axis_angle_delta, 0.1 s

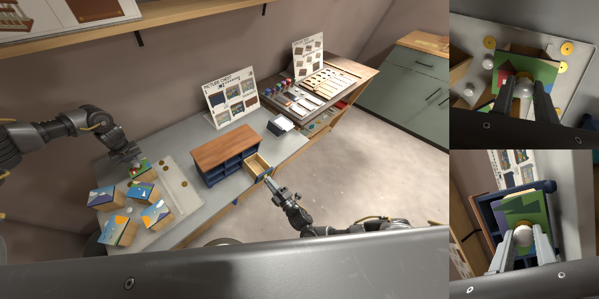R 433 -244 89, 89 45 1, 0 2 -100, 26. L 537 388 156, 0 0 -100, 53 -85 0, 26. Base. Camera 123 -6 795, 59 -5 -81, -8 -100 0

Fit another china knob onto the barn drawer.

right position: 0.4 0.3 0.1; rotation: 0.35 -0.93 0.12 0.3; gripper: 0.0
left position: 0.0 0.0 -0.2; gripper: 0.0
base: 0.0 0.0 0.0
